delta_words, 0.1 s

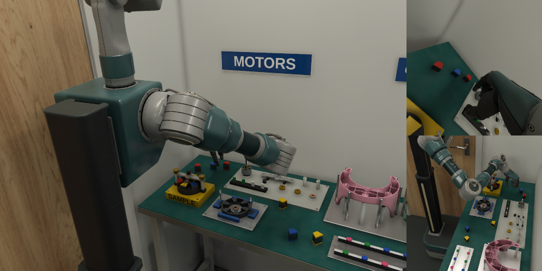R 23 642 1197, 18 98 -5, 35 -1 94, 22, tips 15 22 125, 15 74 126, 6 44 74, -10 40 66, -21 39 60. Base. Camera 737, -3 41 91, 100 7 0

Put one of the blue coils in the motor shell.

R left 12 down 17 away 50 ccw 1 tipright 3 close 4t500503500i500496500m500500500r500500500l500500500 B500500500
